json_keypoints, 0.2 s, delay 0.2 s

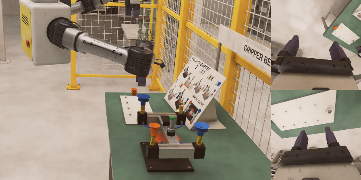R 404 -273 180, 0 0 -100, -35 -94 0, 54. L 596 245 428, 0 0 -100, 0 -100 0, 94. Camera -401 -1733 740, 44 83 -34, 89 -45 6
{"right": {"points": [404.5, -273.2, 300.1, 417.2, -238.3, 180.2, 391.5, -307.9, 180.1]}, "left": {"points": [596.3, 244.8, 548.3, 596.3, 187.9, 428.3, 596.3, 301.9, 428.4]}}

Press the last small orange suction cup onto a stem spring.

{"right": {"points": [441.2, -184.0, 270.8, 454.3, -148.8, 150.9, 428.6, -218.5, 150.7]}, "left": {"points": [596.3, 244.9, 548.7, 596.3, 187.9, 428.7, 596.2, 301.9, 428.7]}}
